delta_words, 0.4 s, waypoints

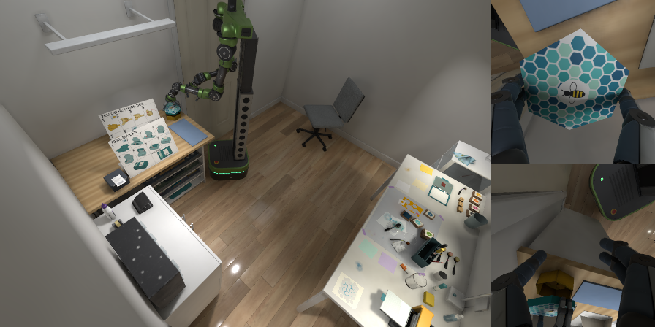R -394 1317 1933, -13 98 -12, 94 8 -33, 80, tips 0 -50 145, 12 48 147, -12 48 146. L -551 1320 1749, -6 99 13, -90 0 -44, 126, tips 0 77 144, 12 -74 145, -12 -74 145. Base. Camera 2278, 7 76 65, 100 -10 0

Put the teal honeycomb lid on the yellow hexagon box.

R right 0 open 1t500500500i500500500m500500500 L down 20 near 1 tipaway 1 tipleft 1 close 7t500492503i500507502m500505502 B500500500
